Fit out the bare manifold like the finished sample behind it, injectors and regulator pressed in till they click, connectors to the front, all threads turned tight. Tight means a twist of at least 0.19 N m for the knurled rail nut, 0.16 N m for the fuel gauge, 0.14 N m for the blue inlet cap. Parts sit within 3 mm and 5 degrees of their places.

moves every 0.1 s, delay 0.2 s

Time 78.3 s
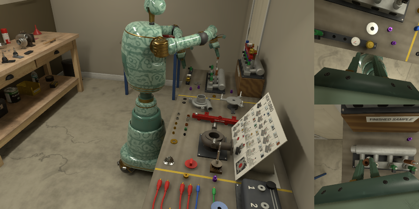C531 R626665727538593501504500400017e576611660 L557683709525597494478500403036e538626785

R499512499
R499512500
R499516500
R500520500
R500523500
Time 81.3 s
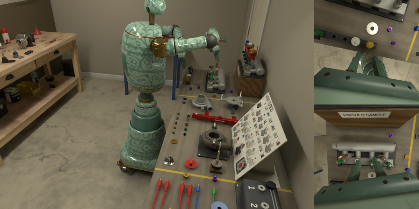C531 R618665696530595501504500400036e585608624 L557683709525597494478500403036e538626785

R486509449499500505500 L523513475
R486508450500500505500 L529521469
R486509450500500505500 L530525466
R486509449499501505500 L530526465
R485508449499501505500 L531526465e507525461
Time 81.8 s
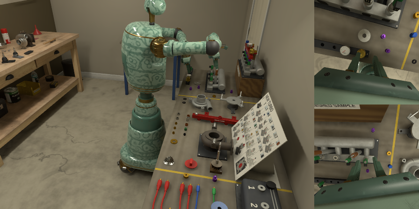C531 R610670668523597502504501400036e580610597 L569692695525597495478500403036e545633770

R485509449499500505495 L530525466
R486514452499500504500 L524523473
R488519457499500504500 L516520482
R491523472500500503505 L508511492
R495524487 L502503498
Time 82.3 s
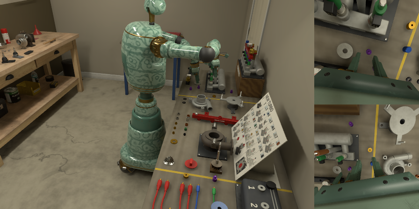C531 R603676642516599501504500400031e568614575 L583705679525597495478500402036e548643752

R498516496
hold
hold
hold
hold
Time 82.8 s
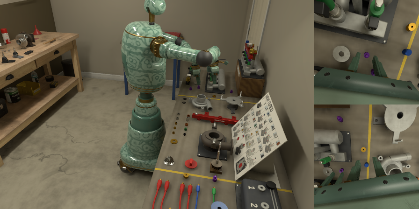C531 R602683639514599501504500400036e566617573 L584706679525597494478500403036e547644751

hold
L500509500
L500518499
L499521498
L499518499
L500510500
L499503500
